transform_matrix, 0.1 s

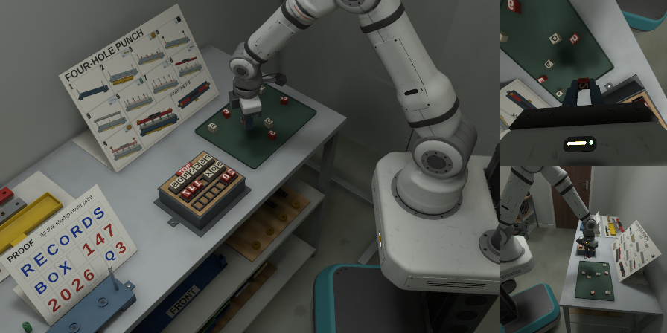R 498 -235 875, 0 -10 -99, -32 94 -10, 21. Base. Camera 440 863 1948, 3 -66 -75, -100 -5 1
matrix: -0.947 -0.320 0.002 0.498 -0.318 0.943 -0.102 -0.235 0.031 -0.097 -0.995 0.875; gripper: 0.021
base: 0.000 0.000 0.000

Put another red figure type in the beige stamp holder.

matrix: -0.869 -0.495 0.006 0.517 -0.492 0.862 -0.119 -0.176 0.053 -0.107 -0.993 0.875; gripper: 0.000
